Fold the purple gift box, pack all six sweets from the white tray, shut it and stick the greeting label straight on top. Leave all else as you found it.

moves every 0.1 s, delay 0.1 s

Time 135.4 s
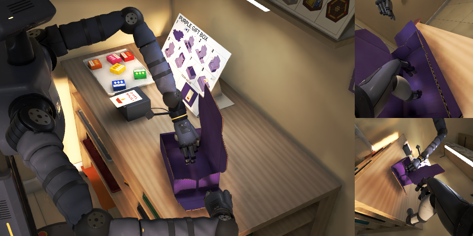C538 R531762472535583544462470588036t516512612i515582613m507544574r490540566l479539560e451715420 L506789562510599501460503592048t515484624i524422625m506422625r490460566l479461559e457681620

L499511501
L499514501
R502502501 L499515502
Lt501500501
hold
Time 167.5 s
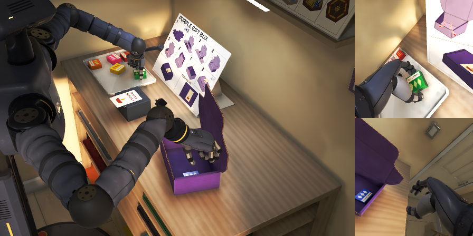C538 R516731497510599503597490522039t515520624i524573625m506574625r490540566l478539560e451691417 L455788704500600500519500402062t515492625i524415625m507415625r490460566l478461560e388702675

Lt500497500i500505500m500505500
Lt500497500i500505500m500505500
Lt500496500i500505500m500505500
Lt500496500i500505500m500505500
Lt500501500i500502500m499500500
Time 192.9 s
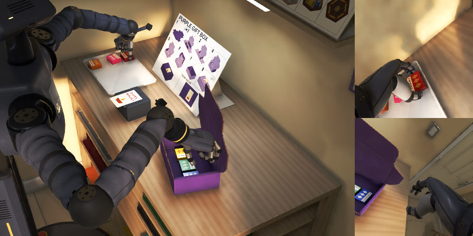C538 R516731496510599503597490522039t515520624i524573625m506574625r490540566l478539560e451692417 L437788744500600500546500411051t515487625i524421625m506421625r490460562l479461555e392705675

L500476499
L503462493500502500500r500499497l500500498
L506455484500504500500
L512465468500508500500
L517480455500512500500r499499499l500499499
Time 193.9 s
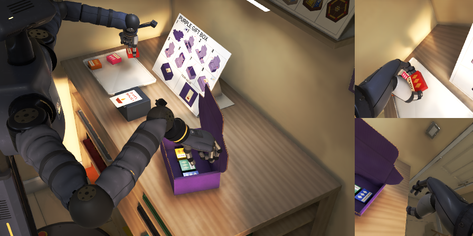C538 R516731497510599503597490522039t515520624i524573625m506574625r490540566l478539560e451692417 L448767715500600501522501402051t515487624i524421625m507421625r490458557l478459551e377697676

L521494446499513500500e508499501
L521494446500513500500e512498501
L521494447500514500500
L521495446499514500500
L520495447499513500500
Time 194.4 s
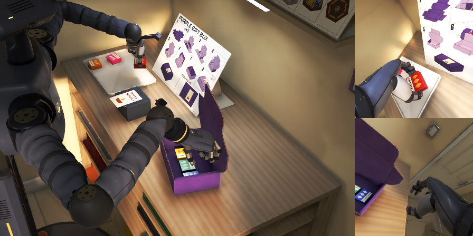C538 R516731497510599503597490522039t515520624i524573625m506574625r490540566l478539560e451691417 L459763686500600501497501400051t515487624i524421625m507421625r490458556l478458551e381696676

L520497447499513501500
L521498447499514500500e529502497
L521500446499514500500e533501495
L521500447500513500500
L520501447500513500500
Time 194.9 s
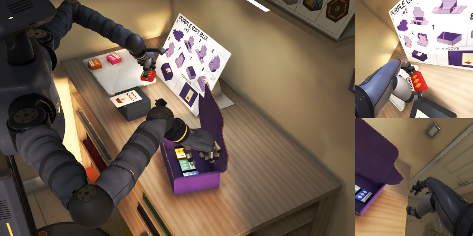C538 R516731497510599503597490522039t515520624i524573625m506574625r490540566l478539560e451691417 L470762658500600500472500404051t515487624i524421625m507421625r490458556l478458551e395698675

L520501446500514500500
L520501446500514500500
L521501447499513500500e541502483
L521500447499513500500
L521500447500514500500
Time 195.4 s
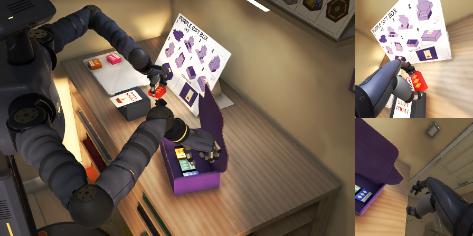C538 R516731497510599503597490522039t515520624i524573625m506574625r490540566l478539560e451692417 L480762629500600500450500414051t515487624i524421625m507421625r490458556l478458551e416701668

L520501446500514500500
L520501447499513500500e537503472
L520500447499513500500
L519500447500514499500
L518500446500514499500
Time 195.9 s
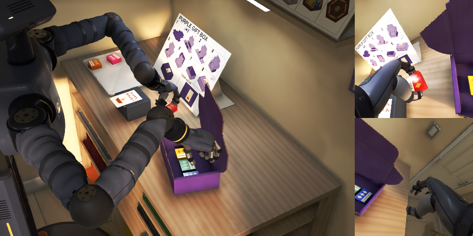C538 R516731497510599503597490522039t515520624i524573625m506574625r490540566l478539560e451691417 L491763601499600500430500428051t515487624i524421625m507421625r490458556l478458551e436703653

L518499446499514500500e529500465
L518499445499513500500e527499464
L517499446500513500500e525500461
L517500446500514499500e522500461
L517499446500514499500
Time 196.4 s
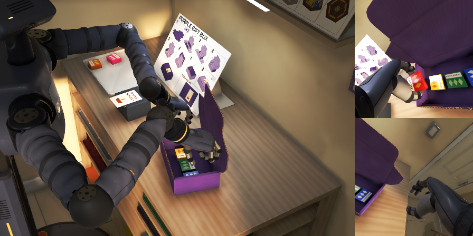C538 R516731496510599503597490522039t515520624i524573625m506574625r490540566l478539560e451691417 L501763572499600500415500448051t515487624i524421625m507421625r490458556l478458551e451704634

L517499446499513500500
L517500446499513500500
L516503447499513499500e512501458
L515508451500513499500e509502460
L510516469500508499500e504508473
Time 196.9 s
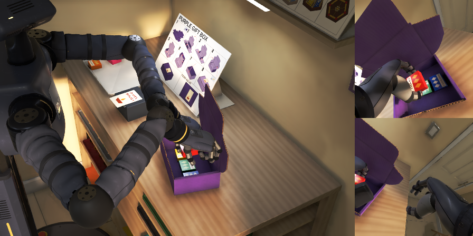C538 R516731496510599503597490522039t515520624i524573625m506574625r490540566l478539560e451691417 L509763543499600500404499471051t515487624i524421625m507421625r490458556l478458551e459705612

L503523489e500513488
L500517500t502481498m499509498r500499500
hold
L500500501
hold
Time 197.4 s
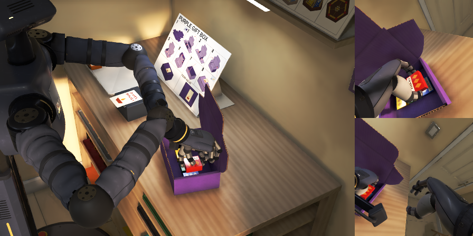C538 R516731497510599503597490522039t515520624i524573625m506574625r490540566l478539560e451691417 L512771535500600500403500477051t516487624i524421625m506421625r490457556l478458551e460709604

L500501500
L500509501
L499517501
L499523500
L499524500
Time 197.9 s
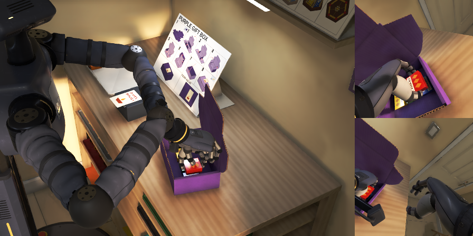C538 R516731496510599503597490522039t515520624i524573625m506574625r490540566l478539560e451691417 L512774535500600500403500477051t516487625i524421625m506421625r490457556l478458551e460711604

L500519500
L500511500t501486498i499508499m500507498
L500505501t500495500i500503500m500502500
Lt500501500i500499500m500499500
Lt500502500i500498500m500498500
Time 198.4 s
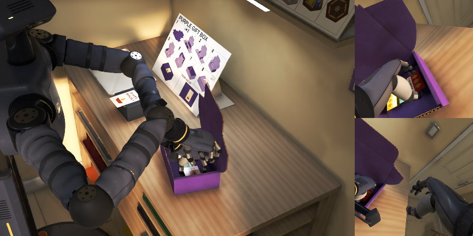C538 R516731496510599503597490522039t515520624i524573625m506574625r490540566l478539560e451691417 L512783535500600500403500477052t516488625i523421625m506421625r490457556l478458551e459716603

Lt500503500i500496500m500496500
Lt500504500i500496500m500496500
Li500496500m500495500r500502503l500501504
Lt500501500r500501503l500501503
Lt499500500r500502507l501502506
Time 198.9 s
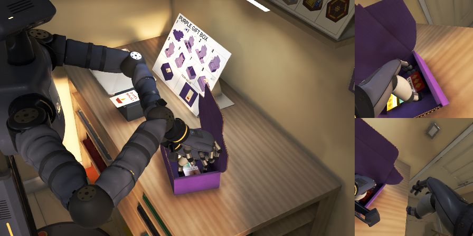C538 R516731496510599503597490522039t515520624i524573625m506574625r490540566l478539560e451691417 L512783535500600500403500477061t516492625i524416626m506416626r490457557l478459551e459716603

Lr500500504l500500503
Lr500500504l500500503
Lr500500502l500500502
Lt500499500r500500502
L500498500t500501500i500498500m500498500
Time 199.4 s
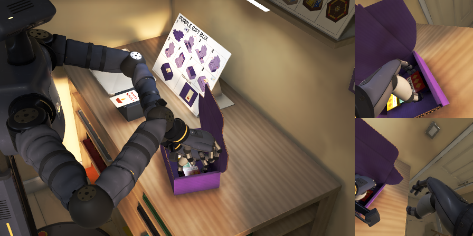C538 R516731496510599503597490522039t515520624i524573625m506574625r490540566l478539560e451691417 L512783535500600500403500477063t515493625i524415626m506414625r490459564l478460558e459716603

L500488500r500501501l501500501e502490503
L499475501t500504500i500495500m500496500r500501501
L497463508
L493458518r500500501l500501501
L487469534500499501500r500500501e496481535
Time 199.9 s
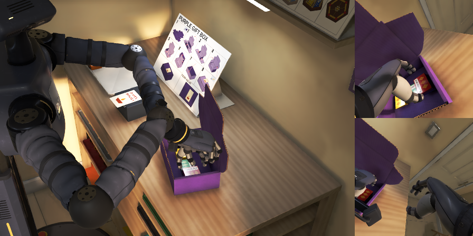C538 R516731496510599503597490522039t515520624i524573625m506574625r490540566l478539560e451691417 L511771537501600500403501477070t515496625i524410626m506410625r490460565l479460559e460710606

L482485547500497501500e490486545
L479495554500496501500
L479498555500496500500
L479498554500497500500
L479498553500497501500e473495546
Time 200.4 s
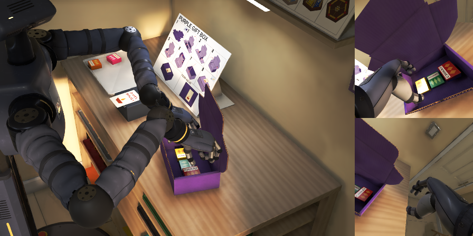C538 R516731497510599503597490522039t515520624i524573625m506574625r490540566l478539560e451691417 L502764562501600500404501472071t515496625i524410626m506410625r490460566l479461560e453704629

L479498553500496501500e470490545
L479498554501496501500
L479498554501497500500
L478498553500497500500
L476499552500497501500e455493535
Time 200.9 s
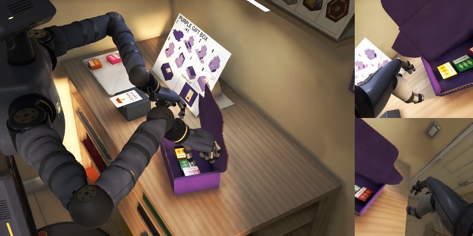C538 R516731496510599503597490522039t515520624i524573625m506574625r490540566l478539560e451691417 L491763591501600500406501466071t515496625i524410626m506410625r490460566l479461560e436701653

L476499552500496501500e452492532
L476499552500496500500e447492530
L475499552500497500500
L475499551500497500500
L475499551500496500500
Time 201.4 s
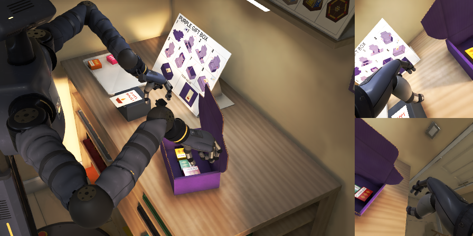C538 R516731496510599503597490522039t515520624i524573625m506574625r490540566l478539560e451691417 L478762619500600500408500461071t515496625i524410626m506410625r490460566l479461560e409698671

L475499551500496500500
L475499551500497501500
L475499552501497501500
L475499552501496500500
L475499551500496500500
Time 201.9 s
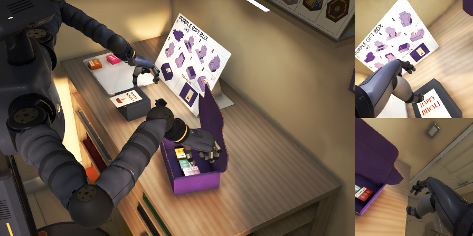C538 R516731496510599503597490522039t515520624i524573625m506574625r490540566l478539560e451691417 L465762646500600500411500455071t515496625i524410626m506410625r490460566l479461560e378696676

L475499552500496500500
L476500552500497500500e460497491
L476501552500497500500e464498491
L475503552500496500500e469498491
L475504551500496500500e475498492
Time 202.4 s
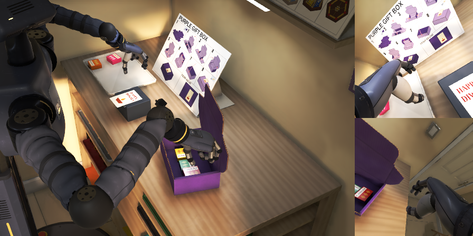C538 R516731496510599503597490522039t515520624i524573625m506574625r490540566l478539560e451692417 L452762674500600500414500449071t515496625i524410626m506410625r490460566l479461560e354693672

L475505551500497500500e480498492
L475504551501497500500e486499493
L475505552501496500500
L475505552500496500500
L475505551500496500500
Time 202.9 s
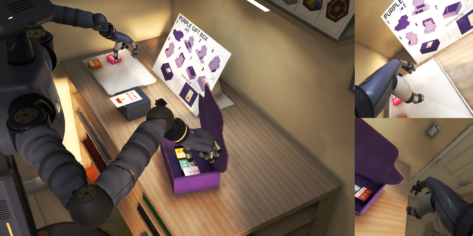C538 R516731496510599503597490522039t515520624i524573625m506574625r490540566l478539560e451691417 L439765701500600500417500444071t515496625i524410626m506410625r490460566l479461560e345692669

L475504551500497500500
L476504552501497500500e503503502
L476506551501496500500e507506504
L478513547e512505506
L481521540500498500500e518505507
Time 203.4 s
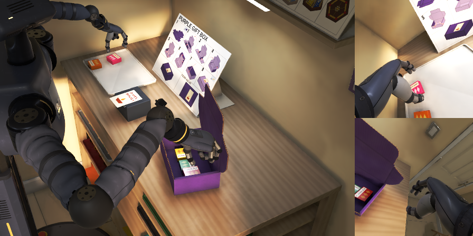C538 R516731496510599503597490522039t515520624i524573625m506574625r490540566l478539560e451691417 L426768729500600499421500438071t515496625i524410626m506410625r490460566l479461560e346693669

Re501501500 L488526524501498500500e516506506
L496526508
L500516500
hold
hold
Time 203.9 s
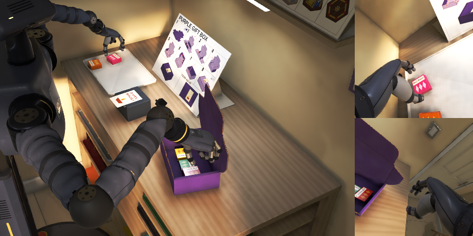C538 R516731497510599503597490522039t515520624i524573625m506574625r490540566l478539560e451692417 L422779737500600500422500437071t515496625i524410626m506410625r490460566l479461560e353695672

hold
L499510500500501500500
L498519501500502500500t500498500i500502500m500502500
L498521502t500496500r500500499
L499517501t500498500i500502500m500503500r499500500
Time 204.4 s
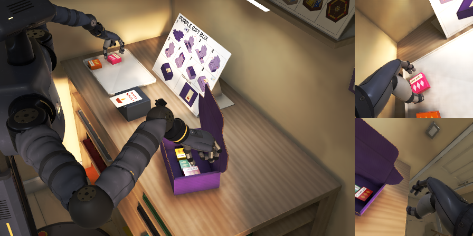C538 R516731496510599503597490522039t515520624i524573625m506574625r490540566l478539560e451692417 L421784738500600500421500438070t515496625i524411626m506411625r490460566l479461560e355696672

L499510500t500496500i500504500m500505500r499500500
L500504500i500504500m500505500r500500501
L500501500t500497500i500504500m500505500
Lt500497500i500505500m500505500r501500500
Lt500497500m500505500
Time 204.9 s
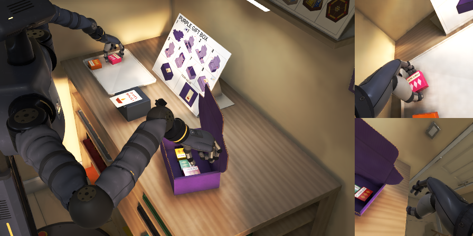C538 R516731496510599503597490522039t515520624i524573625m506574625r490540566l478539560e451692417 L421788738500600500421500438060t515491625i524416626m506417626r490460566l479461560e358696673

L500500500t500496500i500505500m500505500
Lt500496500i500505500m500505500
Lt500496500i500505500m500505500
Lt500501500i500505500m500501500
Lt500500499i500501500m500501500
